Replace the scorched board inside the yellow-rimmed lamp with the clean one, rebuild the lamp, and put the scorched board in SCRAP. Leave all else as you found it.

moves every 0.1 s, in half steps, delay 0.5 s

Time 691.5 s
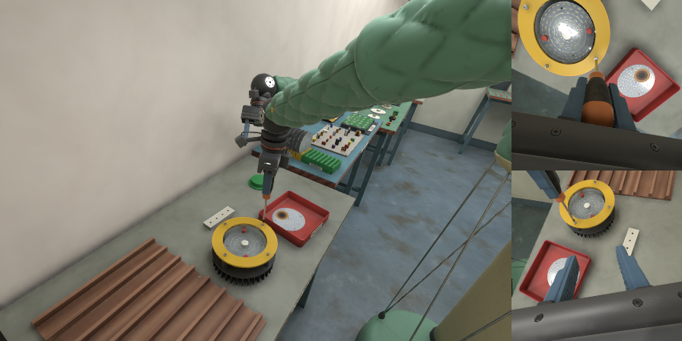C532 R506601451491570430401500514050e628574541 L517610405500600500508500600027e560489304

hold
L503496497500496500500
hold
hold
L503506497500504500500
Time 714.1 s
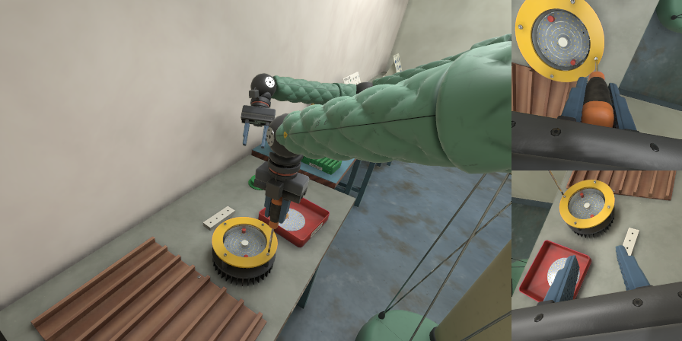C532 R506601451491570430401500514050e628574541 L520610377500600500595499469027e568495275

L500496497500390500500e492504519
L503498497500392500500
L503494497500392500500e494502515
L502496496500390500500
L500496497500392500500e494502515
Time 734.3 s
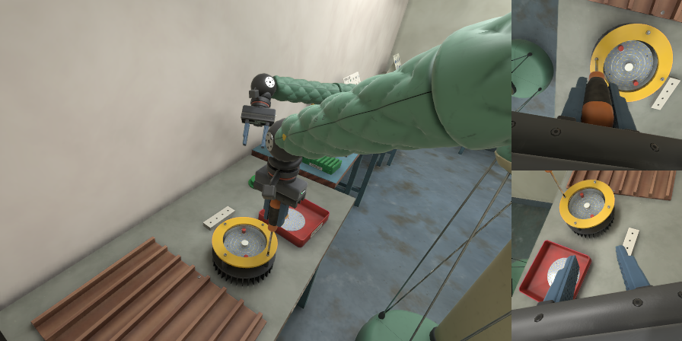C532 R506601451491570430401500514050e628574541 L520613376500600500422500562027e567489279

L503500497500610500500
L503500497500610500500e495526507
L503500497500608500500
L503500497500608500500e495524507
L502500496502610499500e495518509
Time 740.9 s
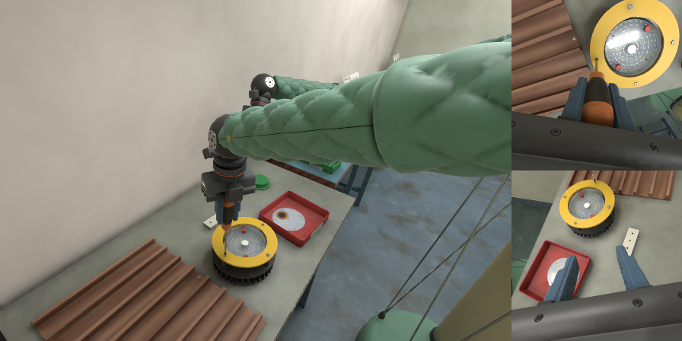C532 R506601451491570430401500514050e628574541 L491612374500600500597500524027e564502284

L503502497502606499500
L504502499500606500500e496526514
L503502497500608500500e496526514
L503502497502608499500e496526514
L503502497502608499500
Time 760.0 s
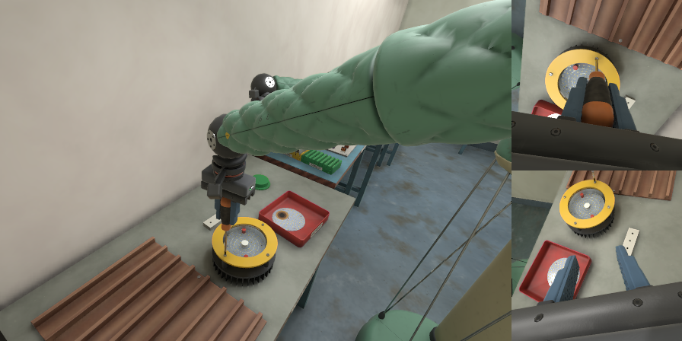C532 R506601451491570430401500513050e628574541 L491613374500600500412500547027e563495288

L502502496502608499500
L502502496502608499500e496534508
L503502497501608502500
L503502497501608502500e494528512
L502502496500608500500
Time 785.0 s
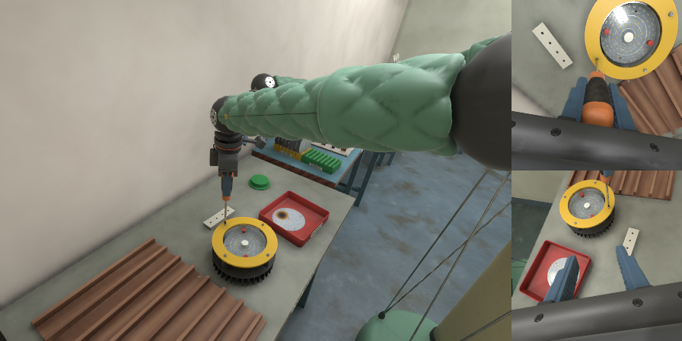C532 R506601451491570430401500514050e627574541 L489612403500600500491500400027e559512306

L503492497500396500500e498510523
L503496497500392500500e497508525
L503498497500392500500
L500496497500392500500e496510527
L502498496500392500500
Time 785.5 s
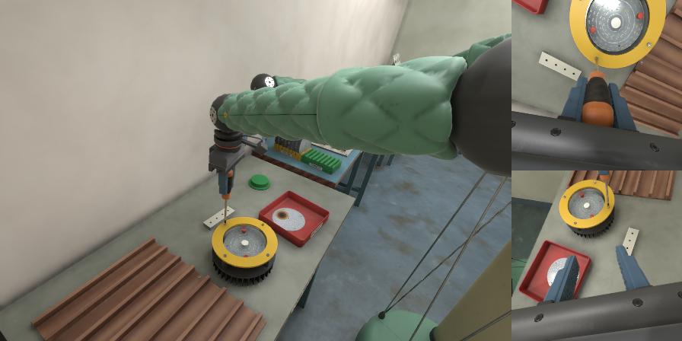C532 R506601451491570430401500514050e628574541 L489611403500600500476500403027e559510305

L502494499500390500500e496508527
L503494497500392500500
L503496497498392501500e499502524
L505496496500388500500
L503494497500388500500e497502525
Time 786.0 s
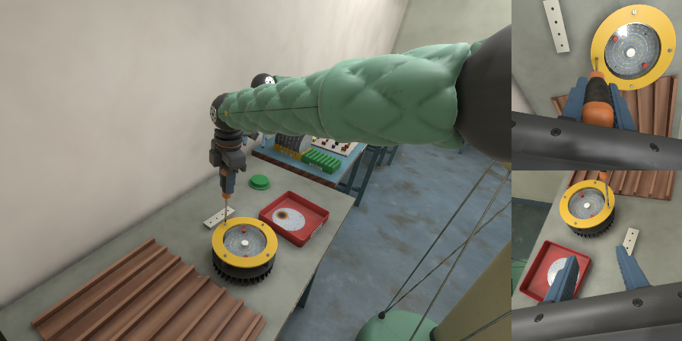C532 R506601451491570430401500514050e627574541 L489611402500600500568500426027e559508306

L502498496500390500500
Re485504484 L502496499500390500500e497504528
L503498497500392500500
L502494499500390500500e497504528
L503496497500390500500
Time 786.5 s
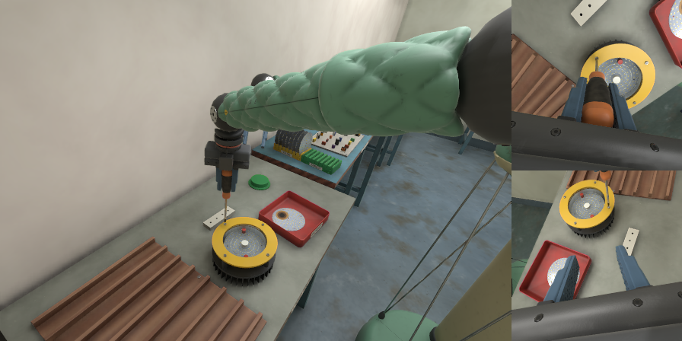C532 R506601451491570430401500514050e628574541 L489610402500600500599500515027e559505307

L504494499500390500500e497502528
L503496497500390500500
L502494499500392500500e497502531
L503498497500390500500
L502494499498390501500e498502530
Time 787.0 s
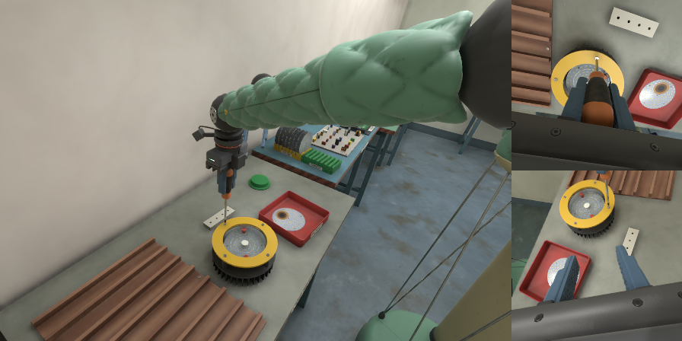C532 R506601451491570430401500514050e627574541 L489611402500600500542500591027e559501309

L503498497498392501500e496504534
L502496499501398502500
L502494499501436502500e496512527
L502496496500476500500
L503496497
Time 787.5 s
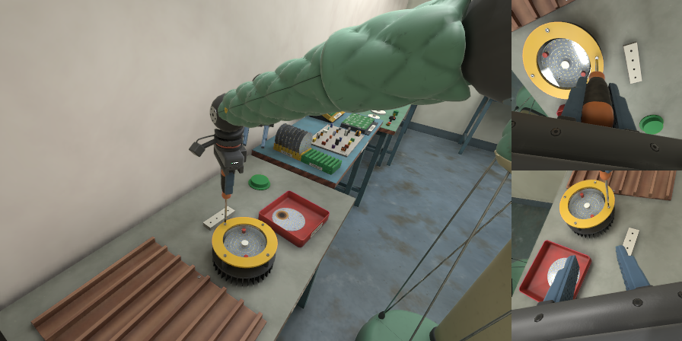C532 R506601451491570430401500514050e628573541 L489610403500600500446500584027e559496312

hold
L503498497
L503506497500504500500
L505514496500510500500
L505512496500520500500
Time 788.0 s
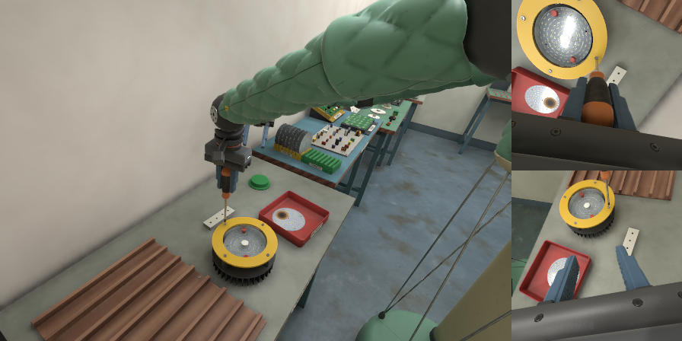C532 R506601451491570430401500514050e628574541 L489611403500600500409500540027e559494314

L503502497500536500500e499528514
L502502496500564500500
L502502496500592500500e496540511
L502502496500604500500
L503502497500606500500e498542507
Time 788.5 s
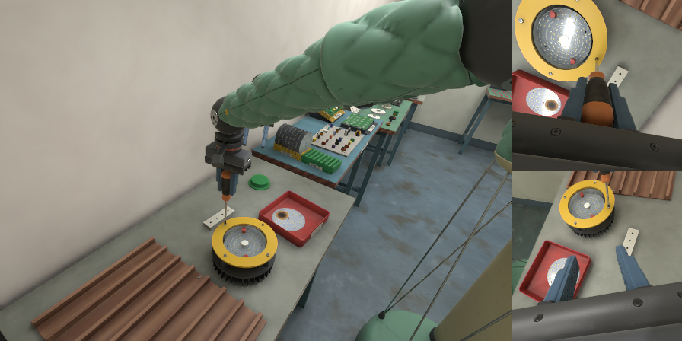C532 R506601451491570430401500514050e628574541 L489612402500600500412500547027e559496313

L503502497500608500500
L503502497500606500500e499538508
L502502496500606500500
L502502496500608500500e498538510
L502502496500606500500e497532513
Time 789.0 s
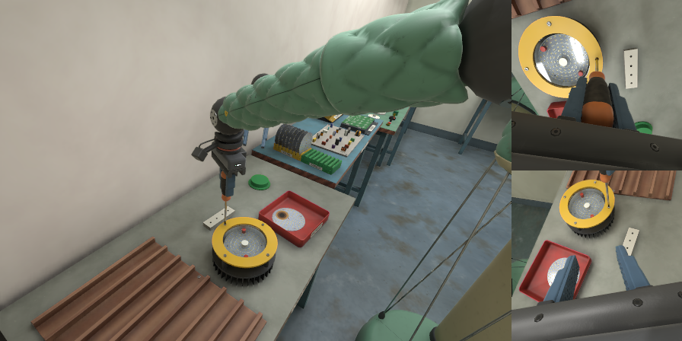C532 R506601451491570430401500514050e627574541 L489612402500600500461500592027e559498312

L503502497500608500500
L503502497500610500500e499536514
L503502497500608500500
L503502497500608500500e500532513
L503502497501606502500e497530518
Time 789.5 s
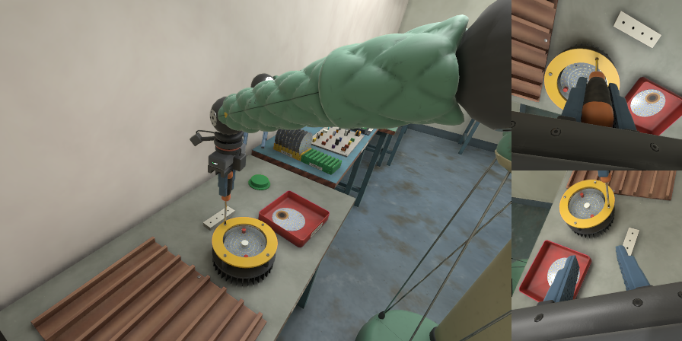C532 R506601451491570430401500514050e628573541 L489613402500600500552500585027e559503309

L503502497500606500500
L503502497500608500500e498532517
L503502497500606500500
L503502497500608500500e500526516
L503502497500608500500
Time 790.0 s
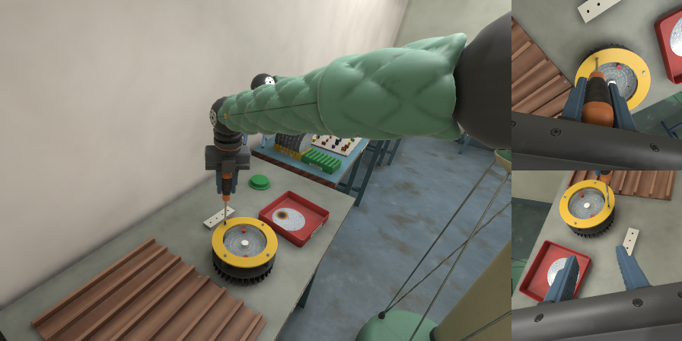C532 R506601451491570430401500514050e627574541 L489613402500600500600500506027e559507307

L503502497500610500500e500528516
L503502497500608500500e499524518
L503502497500606500500
L503502497500606500500e498526520
L503500497500600500500
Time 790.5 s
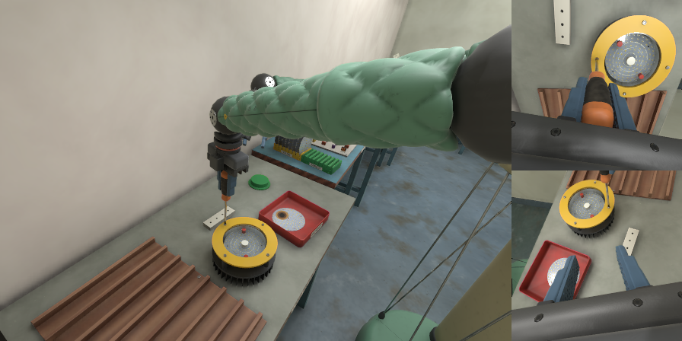C532 R506601451491570430401500514050e627573541 L489613402500600500554500416027e559510306

L503492497500562500500
L503484497500514500500
L502482496500456500500e498500520
L505488496500414500500e496502524
L504492499500396500500e496508527
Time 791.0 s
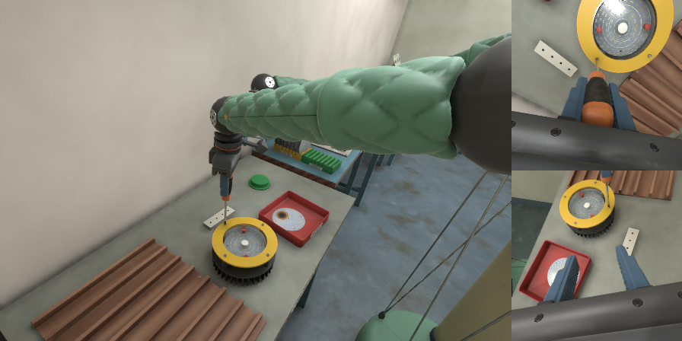C532 R506601451491570430401500514050e627574541 L489613403500600500465500406027e559512306

L503496497500394500500e496510527
L500496497498392501500
L502498496500390500500e498510523
L503498497500390500500
L503494497500392500500e498508523
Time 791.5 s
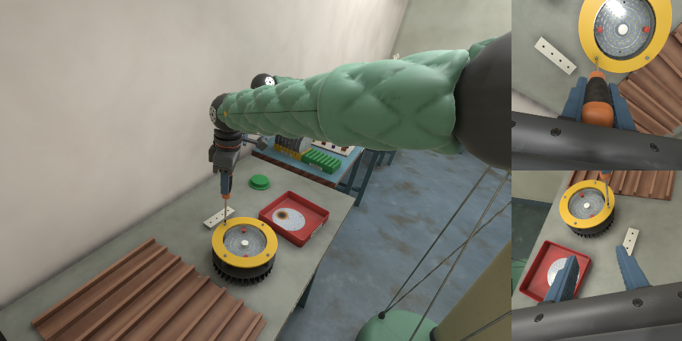C532 R506601451491570430401500514050e628574541 L489611402501600500506500400027e559510305

L503496497500392500500e497502525
L503496497498390501500
L503496497498392501500e497506525
L503496497500390500500
L503496497500390500500e498508523
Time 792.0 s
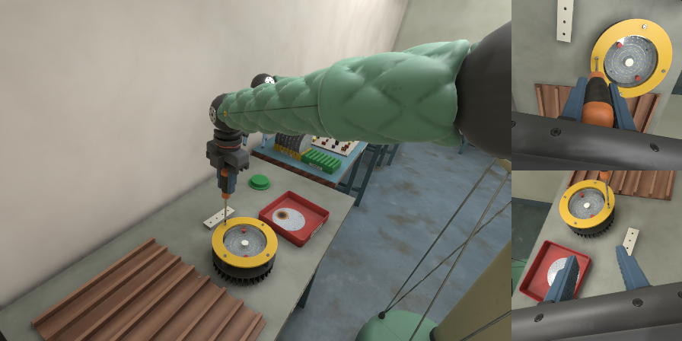C532 R506601451491570430401500514050e628573541 L489611402501600500580499441027e559508306

Re485504484 L503496497500388500500e496504527
L502494499500392500500
L502496499500392500500e497506528
L502496499501390502500
L503496497501392502500e496500529
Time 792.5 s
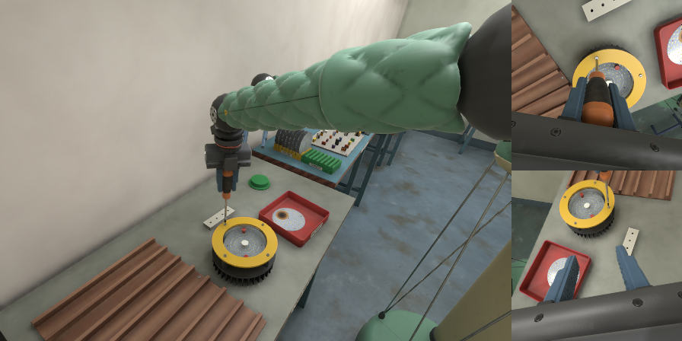C532 R506601451491570430401500514050e628574541 L489611402501600500590500544027e559504307

L505498496500390500500
L503494500500390500500
L503496497500390500500e497504531
L503496497500390500500
L502494499500392500500e496502534
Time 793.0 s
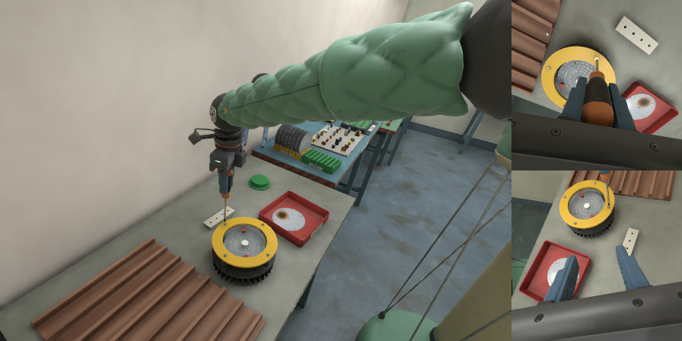C532 R506601451491570430401500514050e628573541 L489611402500600500513500599027e559500309

L502494499500398500500
L502496496498434501500
hold
L503496497
hold
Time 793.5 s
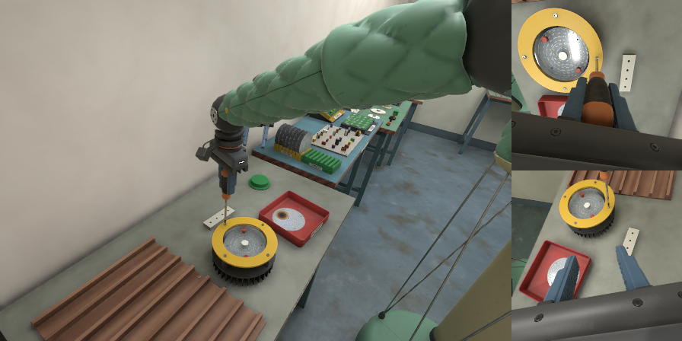C532 R506601451491570430401500514050e627574541 L489611402500600500424500565027e559495313

hold
L502502499
L503506500
L503508500500502500500
L503506497501508502500
L503504497501522502500e497528515
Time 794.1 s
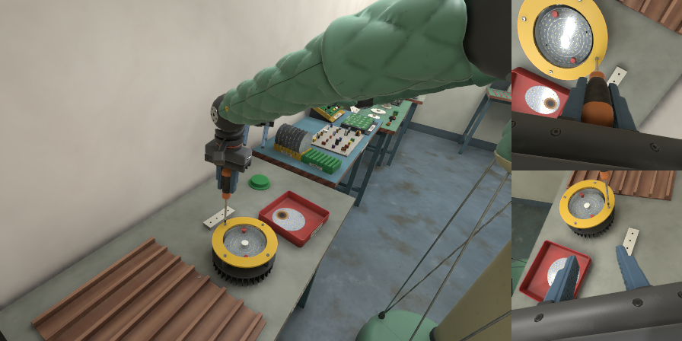C532 R506601451491570430401500514050e628574541 L489611402500600500409500541027e559494314

L503502497501538502500
L503502497500564500500e498536510
L502502496502590499500
L502502496502606499500e495546507
L502502496502606499500
